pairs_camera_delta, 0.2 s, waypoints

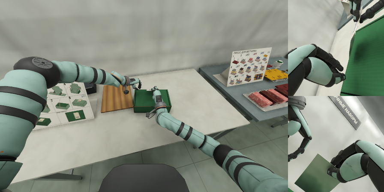R 58 -36 622, -18 -40 90, -2 -91 -41, 0, tips 13 34 103, 18 43 104, 4 43 104. L -41 -55 685, 21 51 83, -73 64 -21, 4, tips 13 -31 104, 18 -48 105, 4 -48 105. Base. Head 0 43. Camera 1410, 0 -67 -74

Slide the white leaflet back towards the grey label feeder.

R: position x=+1 y=+4 z=+5 rotation rx=-0.1 ry=-0.3 rz=-0.7 thumb thumb_x=+0 thumb_y=+8 thumb_z=-3 index index_x=-1 index_y=-6 index_z=-3 middle middle_x=-1 middle_y=-4 middle_z=-2 | L: position x=+0 y=+0 z=+0 thumb thumb_x=+0 thumb_y=+0 thumb_z=+0 index index_x=+0 index_y=+0 index_z=+0 middle middle_x=+0 middle_y=+0 middle_z=+0 | base forward=+0 left=+0 turn_left=+0.0
